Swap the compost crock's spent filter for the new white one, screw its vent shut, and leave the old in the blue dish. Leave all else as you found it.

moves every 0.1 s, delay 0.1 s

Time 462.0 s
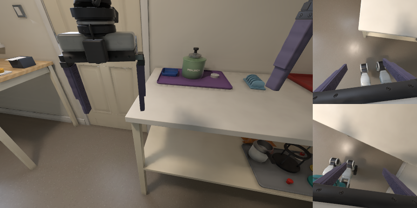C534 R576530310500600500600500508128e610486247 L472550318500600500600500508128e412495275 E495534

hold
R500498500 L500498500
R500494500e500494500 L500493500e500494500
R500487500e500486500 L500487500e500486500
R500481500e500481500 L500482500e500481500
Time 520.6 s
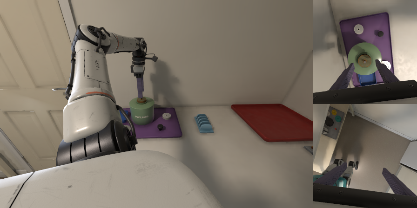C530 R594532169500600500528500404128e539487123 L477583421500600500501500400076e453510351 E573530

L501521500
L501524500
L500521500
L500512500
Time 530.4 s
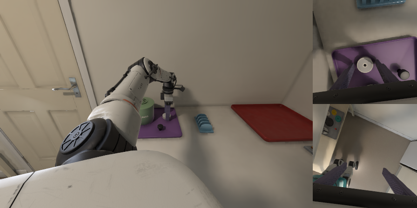C530 R594532169500600500528500404128e539487123 L517626425500600500501500400076e487533361 E573530

hold
hold
hold
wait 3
L500487500
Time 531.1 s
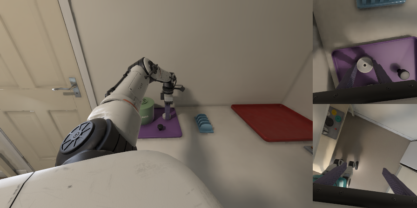C530 R594532169500600500528500404128e539487123 L517626425500600500501500400055e487533361 E573530

L500472500
L500459499
L500452499
L499450499
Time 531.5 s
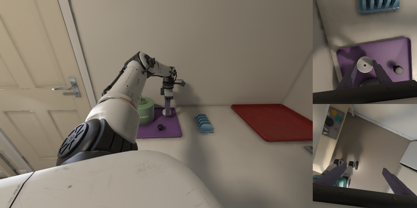C530 R594532169500600500528500404128e539487123 L517615425500600501501501400055e485527360 E573530

L496450499e494482496
L491451499e491484496
L484453498
L473461497
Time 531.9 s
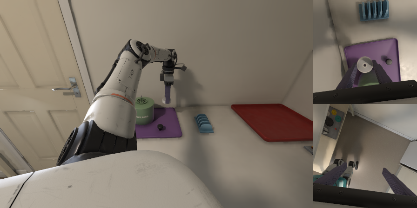C530 R594532169500600500528500404128e539487123 L515591425500600500501500400055e479517358 E573530

L462470496
L454482495
L451493495
L450500495
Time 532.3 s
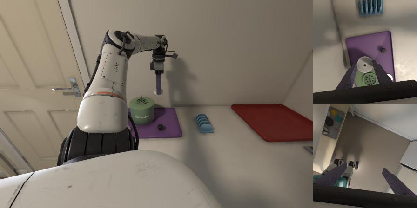C530 R594532169500600500528500404128e539487123 L500579424501600501501501400055e467513355 E573530

L452503494
L462505495
L474506497
L487504499
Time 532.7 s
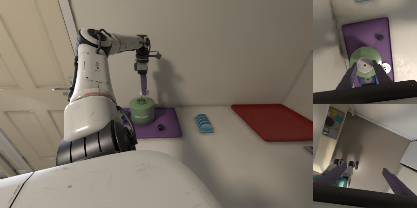C530 R594532169500600500528500404128e539487123 L481580422501600500501500400055e453512352 E573530

hold
hold
hold
L500506500
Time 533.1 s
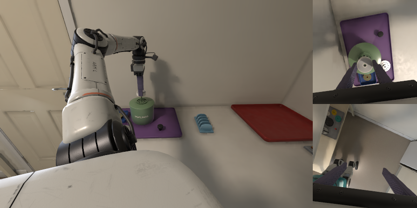C530 R594532169500600500528500404128e539487123 L477581421500600500501500400055e451512351 E573530

L500512500
L501515500
L501514500
L500508500
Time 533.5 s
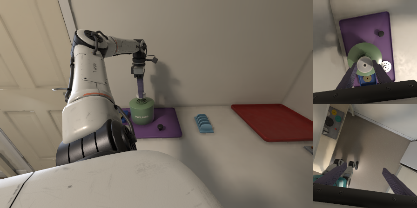C530 R594532169500600500528500404128e539487123 L477586421500600500501500400055e450513351 E573530

hold
hold
L500507500
L500513500
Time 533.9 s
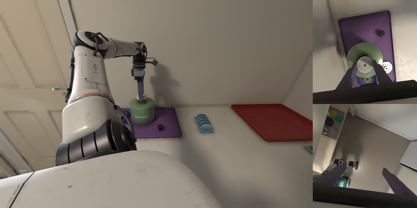C530 R594532169500600500528500404128e539487123 L477588421500600500501500400055e450514351 E573530

L500516500
L500513500500500500513
L500508500
hold
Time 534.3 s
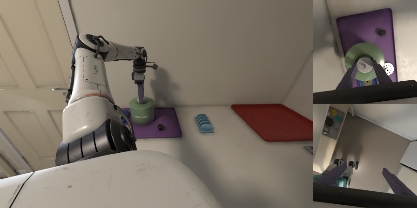C530 R594532169500600500528500404128e539487123 L477594421500600500500500400055e450515352 E573530

hold
hold
hold
L500491500
L500480500
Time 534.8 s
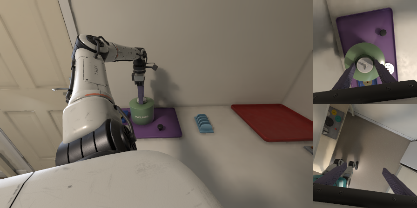C530 R594532169500600500528500404128e539487123 L477594421500600500501500400068e450516352 E573530

L500473501
L499473498500500500478
L491479489
L481486478
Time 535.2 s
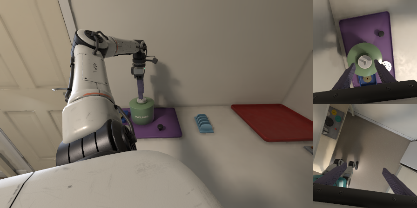C530 R594532169500600500528500404128e539487123 L477584421500600500501500400068e451512351 E573530

L473494468
L469500463
L468506461e467487466
L470511463e470492468
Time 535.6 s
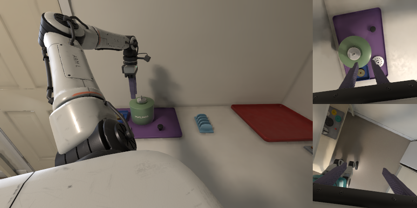C530 R594532169500600500528500404128e539487123 L465581407500600501501501400046e435502335 E573530

L473521468
L478532473
L485541481
L490546489
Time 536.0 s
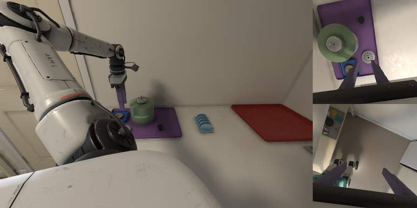C530 R594532169500600500528500404128e539487123 L455590394500600501501501400046e427501327 E573530

L495548494e497515510
L498547498e499517513
L500538499
L500527500
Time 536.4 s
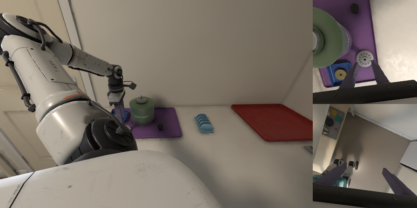C530 R594532169500600500528500404128e539487123 L452610391500600500501500400046e425507330 E573530

L500514500
hold
hold
hold
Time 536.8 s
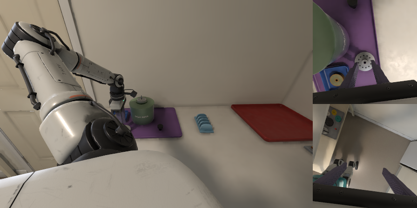C530 R594532169500600500528500404128e539487123 L452618391500600500501500400046e426509333 E573530

L500507500
L500514500
L500515500
L500513500
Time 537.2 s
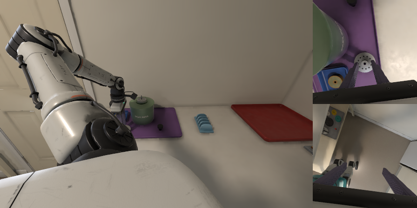C530 R594532169500600500528500404128e539487123 L452622391500600500500500400046e427510334 E573530

L500507500
hold
L500500500
L500500500500500500470
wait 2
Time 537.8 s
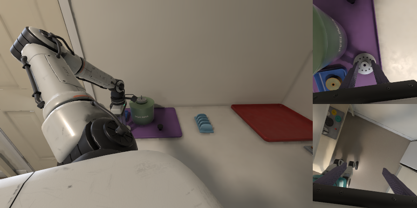C530 R594532169500600500528500404128e539487123 L452624391500600500501500400046e427512336 E573530

hold
hold
hold
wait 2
L500487501
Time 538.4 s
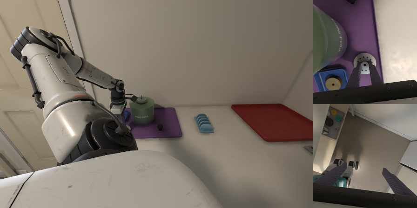C530 R594532169500600500528500404128e539487123 L452624391500600500501500400025e428512336 E573530

L500472501e494492489
L499460499
L500453499
L501449500
